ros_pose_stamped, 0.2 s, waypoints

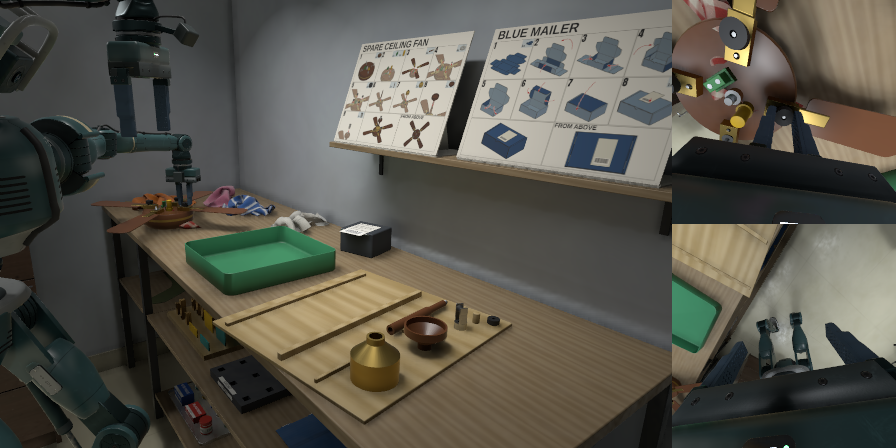R 405 -99 423, 0 0 -100, 0 -100 0, 110. L 95 794 95, 0 0 -100, 100 -6 0, 23. Base. Camera 759 -845 477, -7 96 -26, 100 8 1
right_pose: {position: {x: 0.4046, y: -0.0993, z: 0.4234}, orientation: {x: -1.000, y: 0.001, z: 0.000, w: 0.000}}
right_gripper: {position: 0.1100}
left_pose: {position: {x: 0.0945, y: 0.7941, z: 0.0947}, orientation: {x: 0.727, y: 0.687, z: 0.001, w: 0.002}}
left_gripper: {position: 0.0232}
base: {forward: 0.0000, left: 0.0000, turn_left: 0.000}

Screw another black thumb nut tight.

right_pose: {position: {x: 0.4047, y: -0.0995, z: 0.4233}, orientation: {x: -1.000, y: 0.001, z: 0.000, w: 0.000}}
left_pose: {position: {x: 0.0945, y: 0.7941, z: 0.0947}, orientation: {x: 0.751, y: 0.661, z: 0.001, w: 0.002}}
left_gripper: {position: 0.0000}
base: {forward: 0.0000, left: 0.0001, turn_left: 0.000}
